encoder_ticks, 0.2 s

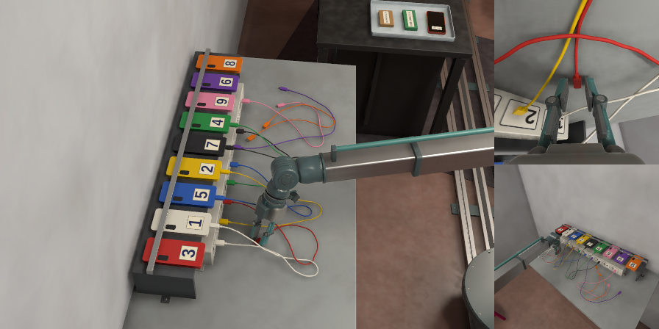R joints -12 86 218 218 14 -68 -40, 979 254 24, 25 28 -93, -75 66 0, 25. Torso joints 613. Base. Camera 903 1226 1434, 8 -66 -75, -99 -11 0
1908,3023,218,218,2204,1271,1598,25,613,0,0,2048

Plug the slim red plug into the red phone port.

1908,3020,218,218,2204,1273,1594,25,613,0,0,2048
